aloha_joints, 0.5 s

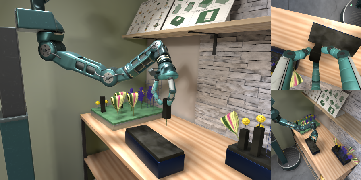R joints 46 63 65 -44 -96 -136, 429 -500 283, -6 -18 -98, 29 94 -19, 27, tips 0 -21 152, 22 12 153, -17 10 152. Torso joints 711. Base. Camera -81 -1057 489, 52 83 -21, 85 -53 1
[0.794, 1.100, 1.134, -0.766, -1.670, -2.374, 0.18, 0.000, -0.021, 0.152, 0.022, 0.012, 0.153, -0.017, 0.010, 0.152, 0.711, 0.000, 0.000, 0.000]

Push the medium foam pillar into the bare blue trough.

[0.829, 1.166, 0.852, -0.782, -1.527, -2.197, 0.08, 0.000, -0.010, 0.148, 0.007, 0.002, 0.145, -0.004, 0.005, 0.146, 0.711, 0.000, 0.000, 0.000]
